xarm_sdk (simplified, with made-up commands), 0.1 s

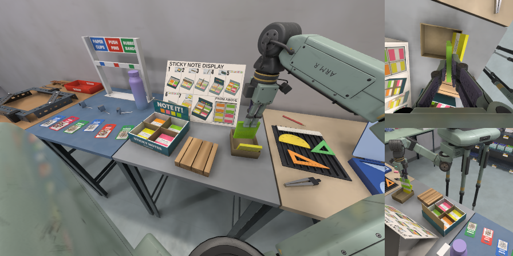R 649 99 162, -1 0 -100, -82 -57 1, 10. Base. Camera 225 49 443, 62 45 -64, 58 -81 0
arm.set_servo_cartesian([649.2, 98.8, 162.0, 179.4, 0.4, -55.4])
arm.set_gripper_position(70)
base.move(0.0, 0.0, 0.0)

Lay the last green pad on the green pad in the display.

arm.set_servo_cartesian([638.3, 141.4, 164.0, 178.1, 1.6, -33.4])
arm.set_gripper_position(52)
